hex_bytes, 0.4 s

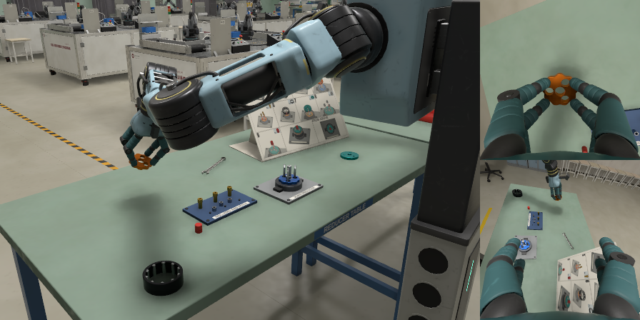R 181 179 1303, -72 58 -39, -60 -21 77, 112, tips 19 -66 131, 19 66 131, -19 66 131, -19 -66 131. L -249 393 1010, -31 93 21, 85 17 50, 26, tips 19 21 130, 19 -21 130, -19 -24 130, -19 24 130. Base. Camera 525, 0 37 93, 100 1 0

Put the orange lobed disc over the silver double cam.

7E57FA7E78008088020008008008008008008008008008008008008008098187F68067FE802E5F80080080080080080080080080080080080067C7508C0
